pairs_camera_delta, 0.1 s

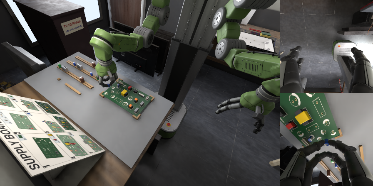R -173 -60 689, -15 51 84, -86 36 -37, 6, tips 19 -10 146, 18 12 146, -18 5 145, -18 -5 145. L 412 106 546, -5 65 76, -82 -46 34, 126, tips 18 74 147, 18 -74 147, -18 -74 147, -18 74 147. Base. Camera 579, 5 -65 -76

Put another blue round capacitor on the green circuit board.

R: position x=+12 y=+14 z=+9 rotation rx=-0.5 ry=+3.5 rz=+3.6 grip=-6 thumb thumb_x=+0 thumb_y=+22 thumb_z=-12 index index_x=+0 index_y=-31 index_z=-18 middle middle_x=+0 middle_y=-28 middle_z=-18 ring ring_x=+0 ring_y=+28 ring_z=-18 | L: position x=+0 y=+0 z=+0 | base forward=+0 left=+0 turn_left=+0.0
